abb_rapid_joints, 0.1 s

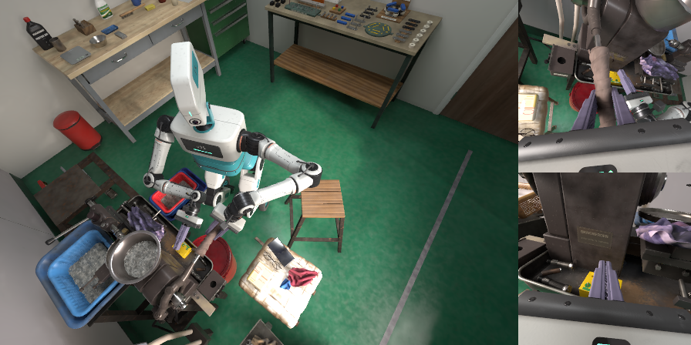R joints 52 11 -82 103 -18 -95 87, 570 -7 70, 94 -9 -32, -12 -99 -6, 1. L joints 112 68 -94 113 -71 62 42, 492 189 229, 38 -52 -76, -17 -85 49, 30. Torso joints 200. Base. Camera 673 532 1175, -47 -22 -85, -32 95 -7
T_ROB_R: MoveAbsJ [52.3,11.2,-82.1,103.2,-17.9,-94.8,87.4], vmax, fine, tool0;
T_ROB_R: g_MoveTo 1.3;
T_ROB_L: MoveAbsJ [111.8,67.6,-93.9,112.8,-70.7,61.9,42.1], vmax, fine, tool0;
T_ROB_L: g_MoveTo 30.2;
Set_torso [199.6];
Set_base [0.0,0.0,0.0];

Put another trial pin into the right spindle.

T_ROB_R: MoveAbsJ [51.9,9.9,-78.9,104.6,-17.7,-96.5,92.2], vmax, fine, tool0;
T_ROB_R: g_MoveTo 0.0;
T_ROB_L: MoveAbsJ [111.8,67.5,-94.0,113.0,-70.8,61.6,43.0], vmax, fine, tool0;
T_ROB_L: g_MoveTo 0.2;
Set_base [0.2,-0.1,0.0];
